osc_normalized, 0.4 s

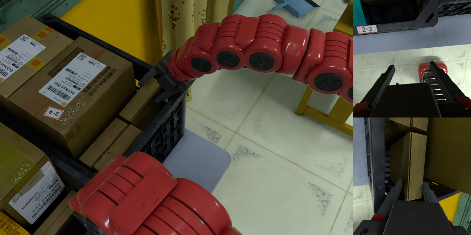R 864 -52 201, 55 9 -83, 83 0 55, 45. L 656 279 274, 0 0 -100, 0 -100 0, 80. Camera 516 366 889, 31 -46 -83, -84 -55 0

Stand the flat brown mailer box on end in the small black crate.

[0.004, 0.004, -0.002, -0.009, 0.030, 0.005, -0.38, -0.002, 0.003, 0.001, 0.000, 0.000, 0.000, -1.00]
